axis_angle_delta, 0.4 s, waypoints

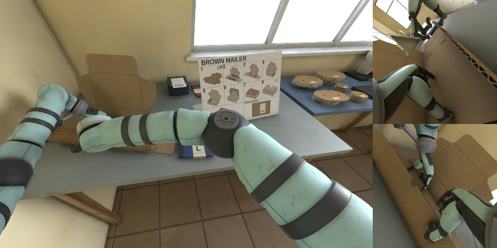R 555 222 58, 18 3 -98, 97 16 18, 26, tips 9 13 90, 13 67 91, 6 37 62. L 649 329 12, 9 -2 -100, -10 99 -2, 56, tips 11 9 102, 14 -82 106, 5 -37 62. Base. Head -3 30. Camera 215 -5 454, 71 -4 -70, -5 -100 1

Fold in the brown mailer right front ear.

right position: -4.5 -1.5 0.7; rotation: 0.40 0.46 -0.80 3.1; gripper: 2.7; thumb: 0.4 -0.1 0.0; index: 0.0 0.0 0.0; middle: 0.0 0.0 0.0
left position: 0.0 0.1 -1.9; rotation: 0.49 0.72 0.49 1.0; gripper: 4.1; thumb: 0.5 -0.3 0.1; index: -0.1 0.7 0.1; middle: 0.0 0.1 0.1
base: 0.0 0.0 0.0
head: -0.2 0.0
